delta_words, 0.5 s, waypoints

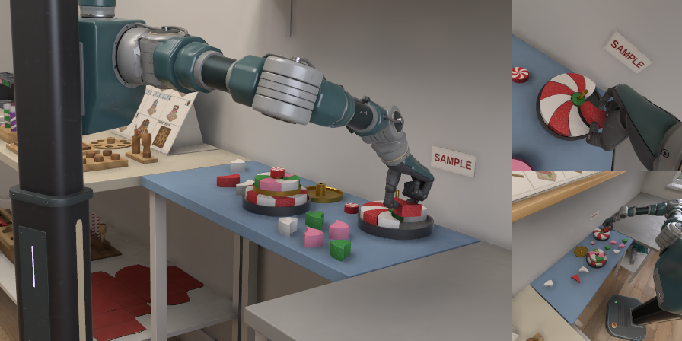R 324 445 1472, -4 100 5, 85 1 53, 15, tips 18 26 107, 18 66 108, 7 45 63, -10 42 56, -22 42 51. Base. Camera 1307, 1 24 97, 100 -3 0

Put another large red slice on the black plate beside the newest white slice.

R down 4 away 2 ccw 1 tipright 1 close 15t500506497i501492496m500500500r500500501l501500500 B500500500
